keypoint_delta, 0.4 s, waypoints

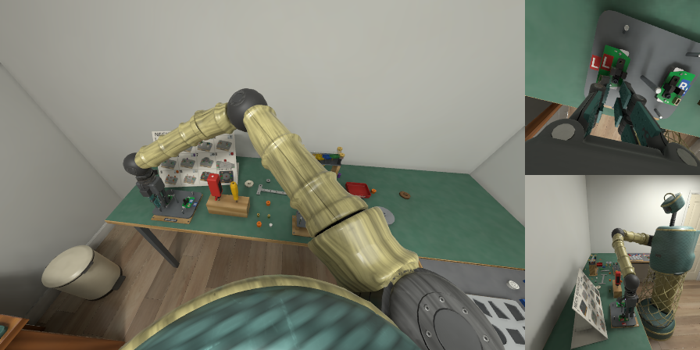R -471 659 504, 0 100 -1, 99 -1 -12, 18. Base. Head -24 44. Camera 727, 0 69 72, 100 0 0

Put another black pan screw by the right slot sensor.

R502481502505500499496500500 B500500500
